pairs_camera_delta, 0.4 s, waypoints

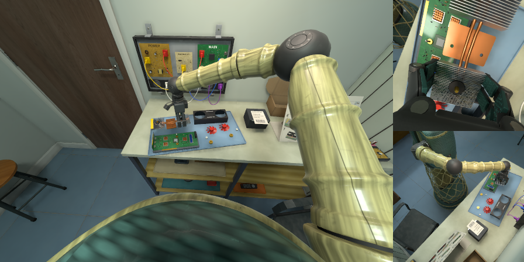R -98 -69 820, 1 68 74, -22 -72 66, 89. Camera 680, 0 -67 -74

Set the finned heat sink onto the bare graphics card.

position x=+18 y=+18 z=+8 rotation rx=-0.5 ry=+2.0 rz=+3.6 grip=-6
